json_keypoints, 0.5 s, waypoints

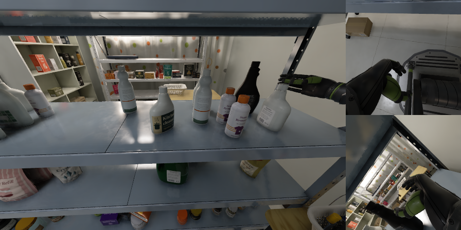R 554 -550 1325, 65 76 0, 76 -65 0, 62, tips 15 8 125, 21 85 125, 4 86 125, -12 86 122, -28 88 109. L 64 178 471, -30 -48 -83, -74 -44 52, 52, tips 15 -13 124, 24 -80 125, 6 -80 125, -10 -40 66, -22 -39 60. Base. Head -7 30. Camera 110 -13 1437, 86 -10 -50, -12 -99 0
{"right": {"points": [476.4, -642.0, 1325.2, 522.6, -523.9, 1325.4, 585.3, -577.0, 1325.0], "thumb": [15.1, 8.3, 124.5], "index": [21.0, 85.4, 125.4], "middle": [4.4, 85.6, 125.1], "ring": [-12.2, 85.9, 121.6], "little": [-27.9, 88.2, 108.9]}, "left": {"points": [99.8, 235.7, 570.5, 37.6, 162.5, 490.1, 90.6, 193.9, 452.7], "thumb": [15.1, -13.1, 123.9], "index": [23.8, -80.2, 125.4], "middle": [5.8, -80.1, 125.5], "ring": [-9.9, -40.3, 66.1], "little": [-21.7, -38.7, 59.7]}, "base": [0.0, 0.0, 0.000], "head": [-0.121, 0.520]}

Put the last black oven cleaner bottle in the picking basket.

{"right": {"points": [546.6, -583.8, 1325.7, 549.5, -456.9, 1325.4, 627.0, -485.6, 1325.0], "thumb": [15.0, 7.7, 124.5], "index": [21.2, 85.8, 125.4], "middle": [4.3, 86.2, 125.6], "ring": [-12.3, 86.5, 121.5]}, "left": {"points": [100.2, 235.7, 570.4, 37.9, 162.5, 490.0, 91.1, 193.9, 452.6], "index": [23.6, -81.1, 125.4], "middle": [5.8, -80.9, 125.4], "ring": [-10.0, -40.6, 65.3], "little": [-21.5, -38.8, 59.8]}, "base": [0.0, 0.1, 0.000]}
